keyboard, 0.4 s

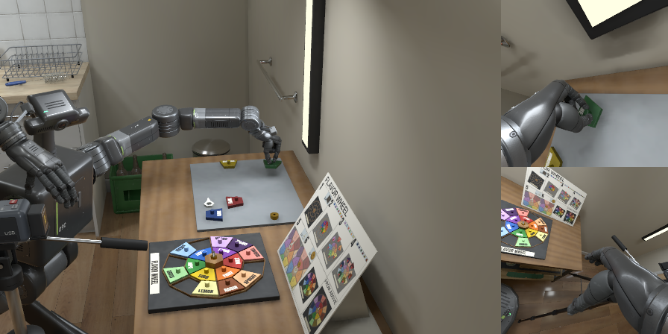R -460 603 1131, -1 100 1, 96 1 -27, 96, tips 15 -12 123, 21 106 124, 4 106 125, -13 107 122, -28 104 102. L 73 918 1994, -1 100 0, -72 -1 -69, 2, tips 15 -34 124, 16 -57 126, 6 -43 68, -10 -40 60, -21 -39 54. Base. Camera 997, -1 43 90, 100 1 0

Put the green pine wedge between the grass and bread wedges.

L> a31 r2 s59 e27 x2 thumb 0 -4 -1 index 0 4 -2 middle 0 -1 -2 ring -1 -2 -3 little -1 -2 -2
